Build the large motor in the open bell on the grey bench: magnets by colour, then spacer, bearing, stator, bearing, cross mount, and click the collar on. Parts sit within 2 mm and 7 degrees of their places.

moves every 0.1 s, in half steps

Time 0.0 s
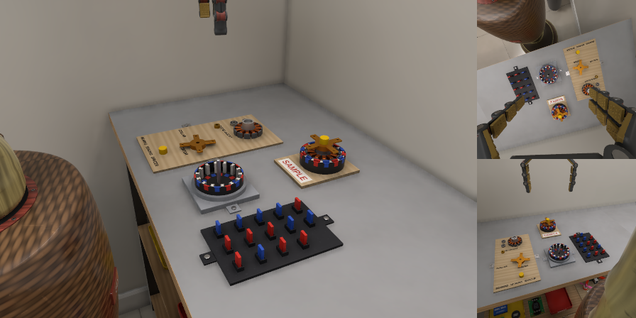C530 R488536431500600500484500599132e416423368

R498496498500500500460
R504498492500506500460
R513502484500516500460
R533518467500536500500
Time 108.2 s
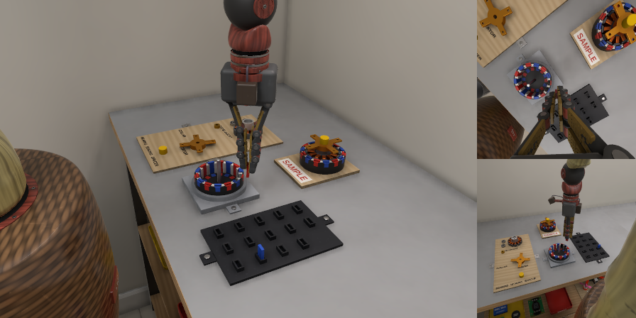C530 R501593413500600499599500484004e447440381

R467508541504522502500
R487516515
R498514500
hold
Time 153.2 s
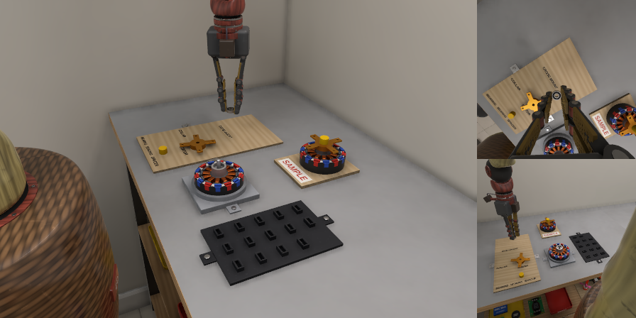C530 R492591473501600501600500492019e445451413

R490476380
R490494380
R488498380
R488496378
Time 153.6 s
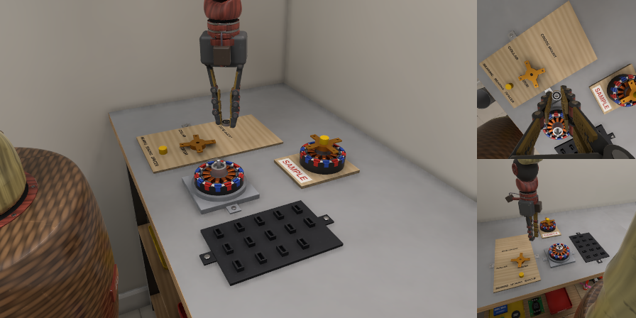C530 R490589449500600501600500492019e441443398

R488496378
R488498378
R488498384
R491498408
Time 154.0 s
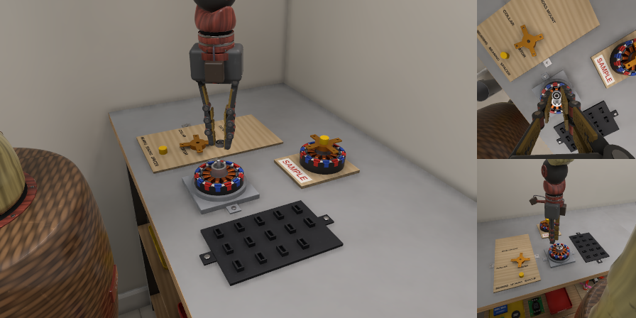C530 R488589425500600501600500492019e438437385

R494500438
R497508468
R498514488
R498512496
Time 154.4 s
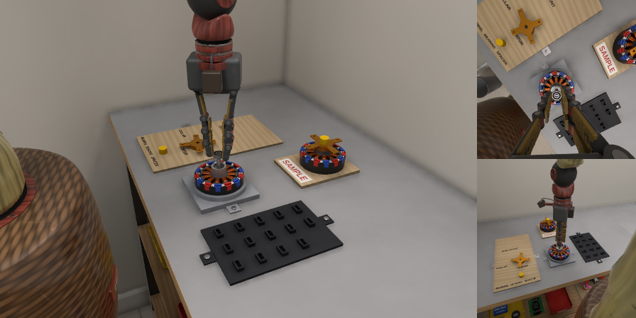C530 R488591420500600500600500492019e437437382

hold
hold
hold
hold
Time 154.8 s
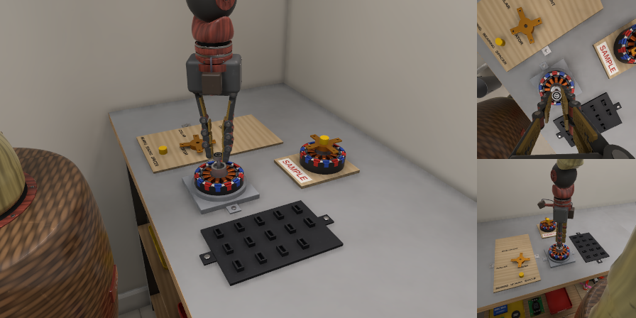C530 R488592419500600500600500492019e438437383

hold
hold
hold
R498498498
R498502498
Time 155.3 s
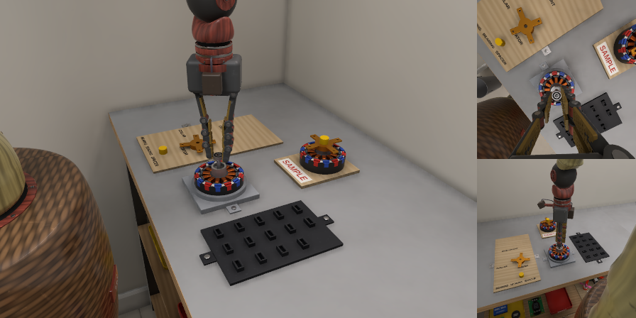C530 R488592420500600500600500492019e438437383

R498506500
R500510500
R500512498
R498514498
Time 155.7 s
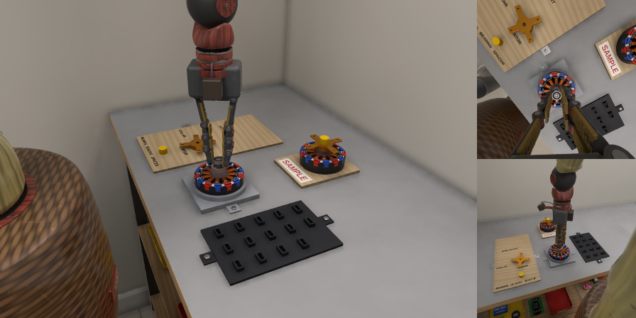C530 R488595420500600500600500492019e439439384

R498512498
R498510498
R498510498
R498510496
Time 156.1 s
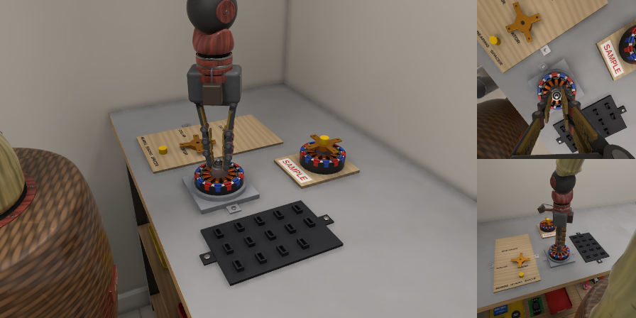C530 R488597420500600500600500492019e441440385

R498508496
hold
hold
R498500498
R500498498500500500510
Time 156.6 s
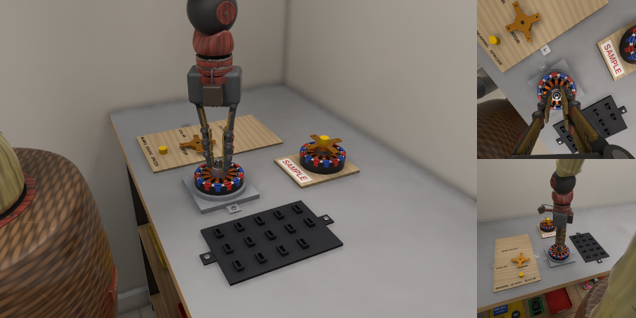C530 R488597420500600500600500492019e441440385

hold
hold
hold
hold
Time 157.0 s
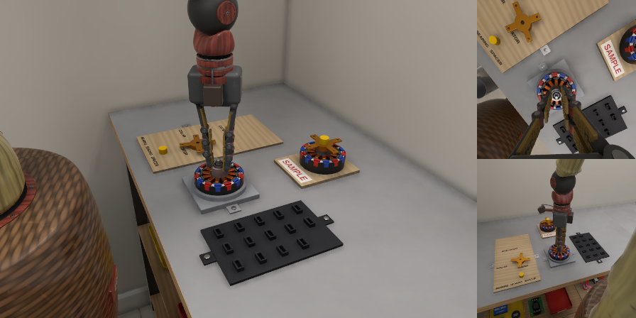C530 R488597420500600500600500492021e441440385

R498496498
hold
hold
hold
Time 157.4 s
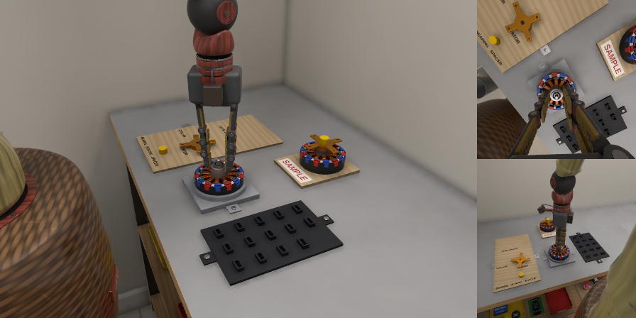C530 R488597420500600500600500492030e441440385

R500490496
R500482496500500500483
hold
R498492498
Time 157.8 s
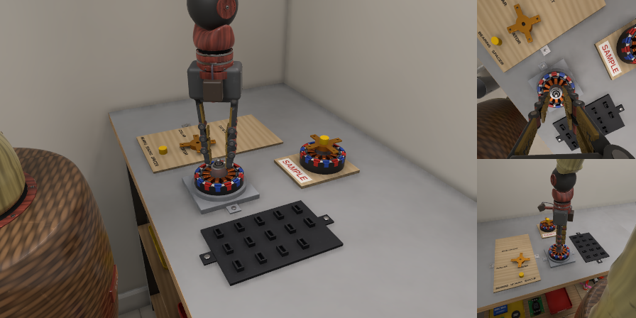C530 R488595420500600500600500492030e440439384

hold
hold
hold
hold
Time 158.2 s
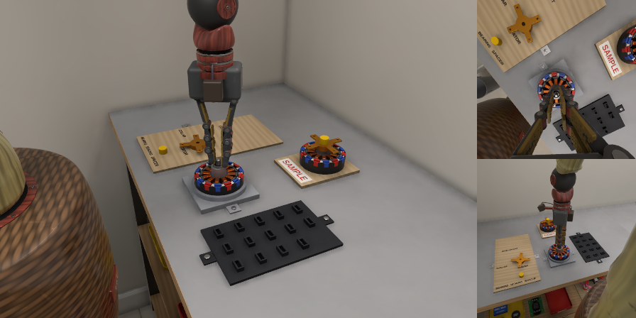C530 R488595420500600500600500492013e440439384

hold
R498498498
R498504498
R498512498
R498514496
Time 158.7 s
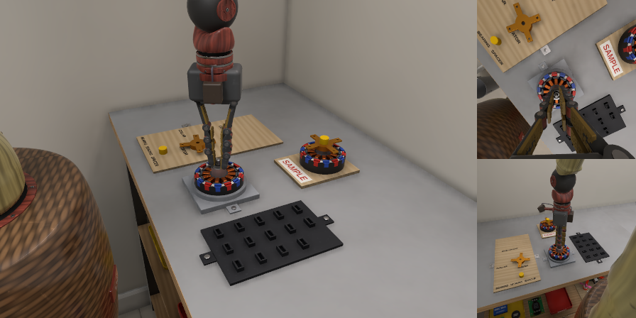C530 R488596420500600500600500492013e441440385

R498512496
R498508496
hold
hold
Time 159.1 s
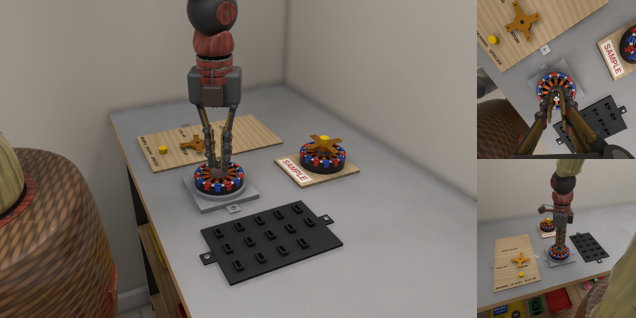C530 R488597420500600500600500492013e441440385

R498488498
R498470500500498500500
R496458510502492500500
R489462524500482500540
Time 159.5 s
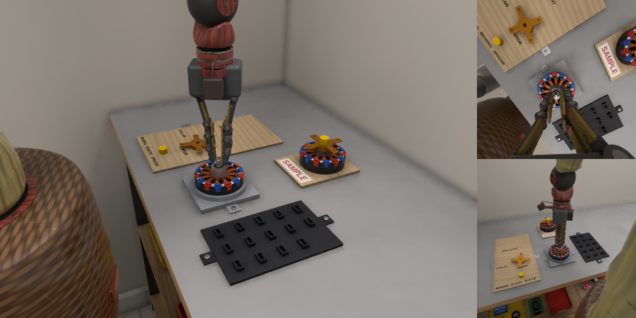C530 R488594420500600500600500493013e439438383

R478476559500458500540
R469490593500436500540
R462498613500422500540
R460502620500418500540
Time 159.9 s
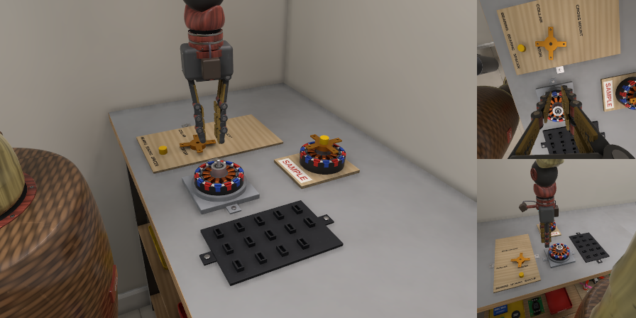C530 R482590437500600499594500533027e436439391

R460512620502416500535
R462528613502420502500
R467552591502434502500
R476566565502452502500
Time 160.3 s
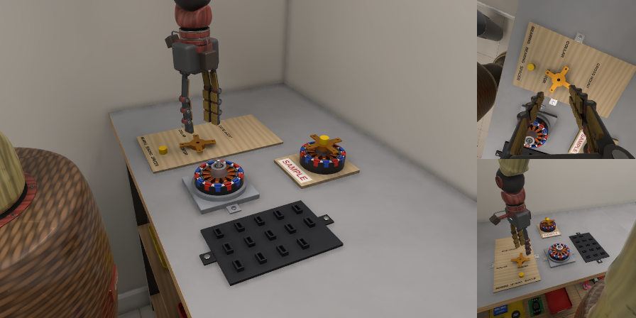C530 R475596461500600499563501577062e437446406

R487560532504474500500
R496538510
R498516496
R498504496
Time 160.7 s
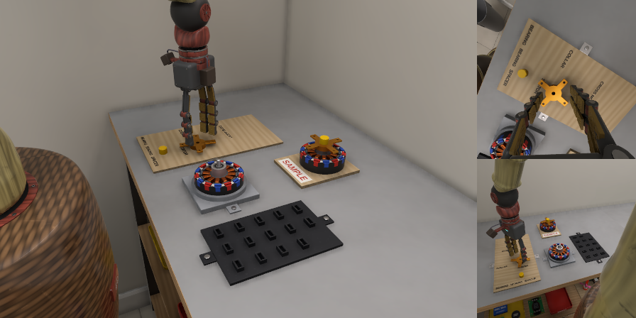C530 R473606465500600500554500584062e439451412

hold
hold
hold
hold
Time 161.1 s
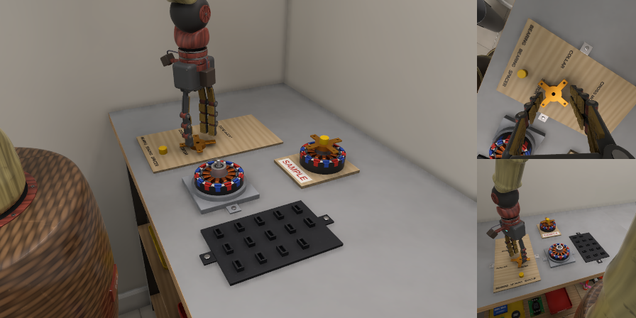C530 R473606465500600501554499584062e439452412

hold
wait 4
R500508498
R498516498
R498518496
